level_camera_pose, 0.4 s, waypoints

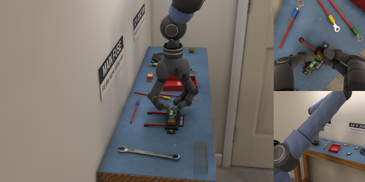R 97 522 938, 0 100 -1, 93 0 36, 21, tips 0 -23 159, 15 21 160, -15 21 160. Camera 550, -1 44 90, 100 3 0
R524630484500600499593500536021t500500500i500500500m500500500

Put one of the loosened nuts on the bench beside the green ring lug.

R524630484500600499593500536007t500507500i500492500m500492500
